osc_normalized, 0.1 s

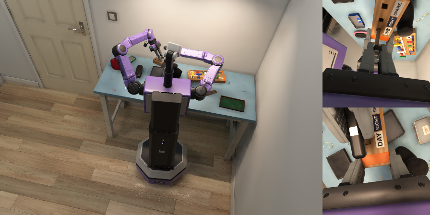R 450 40 982, 24 41 -88, 87 -50 0, 49. L 464 83 1050, -30 -51 -81, 86 -51 0, 14. Base. Camera -1232 4 2455, 63 2 -78, 7 -100 4

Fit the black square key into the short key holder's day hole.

[0.000, 0.000, 0.000, 0.000, 0.000, 0.000, 0.16, -0.001, -0.001, -0.026, 0.000, 0.000, 0.000, 0.74, 0.000, 0.000, 0.000]
